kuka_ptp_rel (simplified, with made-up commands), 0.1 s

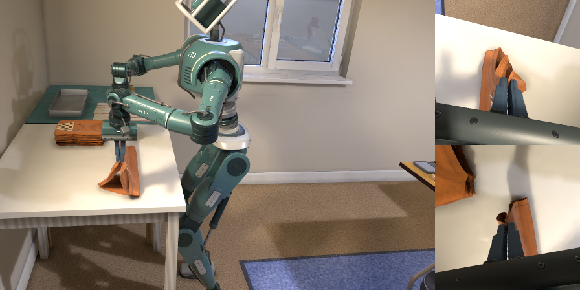R joints 71 22 -77 106 -106 100 -11, 399 -37 931, 0 0 -100, -100 -3 0, 4. L joints 39 71 -39 115 78 -96 -53, 384 354 930, 0 -1 -100, 100 2 0, 4. Torso joints 410. Base. Camera 320 1622 1526, -19 -90 -39, -98 17 8

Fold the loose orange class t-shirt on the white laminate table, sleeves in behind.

R: PTP_REL {A1 1.81, A2 0.43, A3 -1.37, A4 1.38, A5 1.71, A6 -0.81, A7 1.58}
R: GRIP(5.6)
L: PTP_REL {A1 -0.52, A2 1.36, A3 0.45, A4 1.31, A5 0.89, A6 0.42, A7 0.44}
L: GRIP(5.9)
